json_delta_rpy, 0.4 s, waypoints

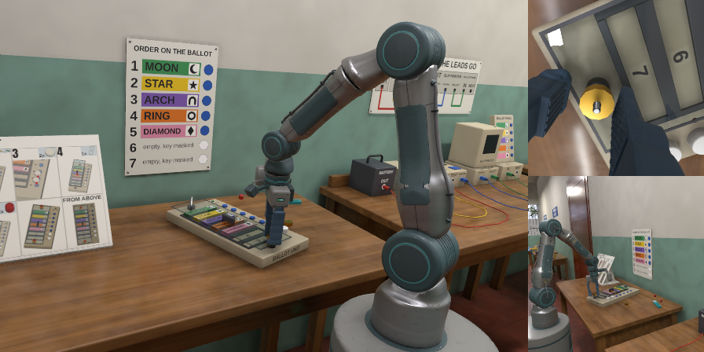R 395 161 65, 7 -3 -100, 97 -24 8, 39. Base. Camera -601 685 551, 86 -42 -28, -41 -91 10

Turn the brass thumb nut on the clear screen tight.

{"arm": {"position": {"x": -3.4, "y": 13.0, "z": 0.2}, "rotation": {"roll": 0.3, "pitch": -0.1, "yaw": 51.8}}}
